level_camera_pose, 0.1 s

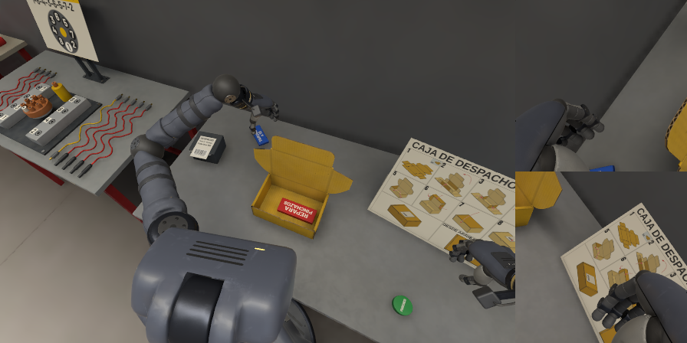R 416 649 139, 0 100 0, 3 0 100, 27, tips 15 25 124, 21 68 126, 4 67 125, -13 68 121, -28 70 109. L -31 624 606, -1 100 -1, -76 -1 -65, 77, tips 15 -1 124, 21 -93 125, 4 -93 125, -13 -93 121, -28 -94 108. Base. Camera 1702, -7 83 55, 100 8 0
R604662285500600500503500600027t500500500i500500500m500500500r500500500l500500500 L492656402499600499424499435077t500500500i500500500m500500500r500500500l500500500 B500500500

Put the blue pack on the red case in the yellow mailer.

Rr500499500 L490667413500600500419500441077l500499500
